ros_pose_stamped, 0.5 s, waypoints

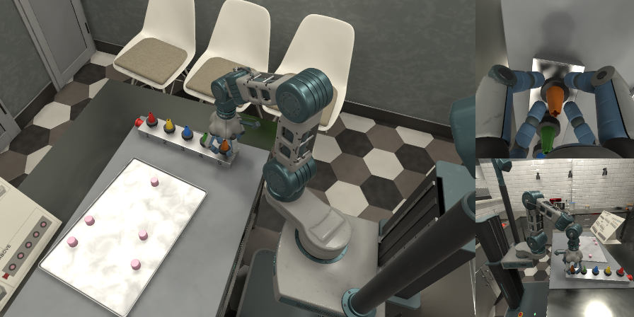R 430 -226 76, 0 0 -100, 68 74 0, 46, tips 0 -32 157, 31 0 158, 0 32 157, -31 0 157. Base. Camera 228 496 993, 13 -59 -79, -96 -28 5
pose: {position: {x: 0.4299, y: -0.2262, z: 0.0757}, orientation: {x: -0.363, y: -0.932, z: -0.001, w: 0.000}}
gripper: {position: 0.0456}
thumb: {thumb_x: 0.0000, thumb_y: -0.0321, thumb_z: 0.1572}
index: {index_x: 0.0307, index_y: 0.0000, index_z: 0.1577}
middle: {middle_x: 0.0000, middle_y: 0.0324, middle_z: 0.1572}
ring: {ring_x: -0.0315, ring_y: 0.0000, ring_z: 0.1575}
base: {forward: 0.0000, left: 0.0000, turn_left: 0.000}

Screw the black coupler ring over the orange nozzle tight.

pose: {position: {x: 0.4294, y: -0.2259, z: 0.0749}, orientation: {x: -0.588, y: -0.809, z: -0.001, w: 0.000}}
gripper: {position: 0.0316}
thumb: {thumb_x: 0.0000, thumb_y: -0.0243, thumb_z: 0.1572}
index: {index_x: 0.0282, index_y: 0.0000, index_z: 0.1577}
middle: {middle_x: 0.0000, middle_y: 0.0269, middle_z: 0.1578}
ring: {ring_x: -0.0294, ring_y: 0.0000, ring_z: 0.1575}
base: {forward: 0.0001, left: 0.0000, turn_left: 0.000}
